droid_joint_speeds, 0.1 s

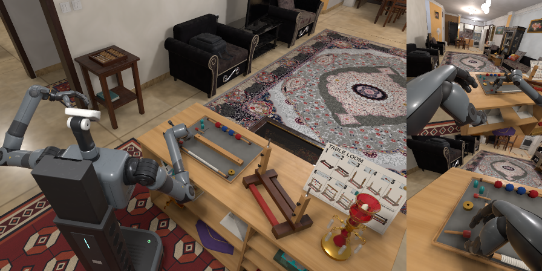R joints 11 32 -9 120 21 -87 71, 578 -261 70, 16 42 -89, 80 -58 -13, 16, tips 17 24 124, 25 69 125, 6 44 75, -13 40 66. L joints 6 72 34 119 130 -78 25, 430 253 360, -23 -72 -66, -88 45 -18, 55, tips 17 -11 124, 27 -83 125, 6 -83 125, -16 -83 121. Torso joints 509. Base. Camera -656 -568 1223, 74 10 -66, 15 -99 2

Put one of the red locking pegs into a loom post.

[0.02, -0.03, -0.06, -0.14, -0.05, 0.12, -0.01, 0.83, 0.000, 0.000, 0.000, 0.000, 0.000, 0.000, 0.000, 0.000, 0.000, 0.000, 0.000, 0.000, 0.00, 0.00, 0.00, -0.01, 0.00, 0.00, -0.01, 0.42, 0.000, 0.000, 0.000, 0.000, 0.000, 0.000, 0.000, 0.000, 0.000, 0.000, 0.000, 0.000, -0.001, 0.000, 0.000, 0.00]
